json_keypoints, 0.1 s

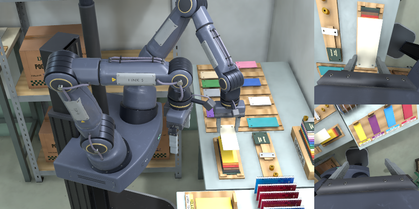R 358 -227 313, 0 0 -100, 0 -100 0, 110. L 439 113 85, 0 0 -100, -94 -34 0, 57. Base. Camera 651 -1148 1170, -29 74 -61, 94 34 -4
{"right": {"points": [358.4, -226.6, 433.0, 358.1, -161.7, 313.0, 358.1, -291.7, 313.0]}, "left": {"points": [439.0, 112.9, 205.0, 403.2, 99.7, 85.0, 475.3, 125.9, 85.0]}, "base": [0.0, 0.0, 0.000]}

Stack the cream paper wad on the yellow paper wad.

{"right": {"points": [358.6, -226.6, 433.0, 358.3, -161.7, 312.9, 358.2, -291.7, 313.0]}, "left": {"points": [439.6, 113.5, 203.4, 408.2, 102.3, 83.4, 471.1, 124.5, 83.4]}}
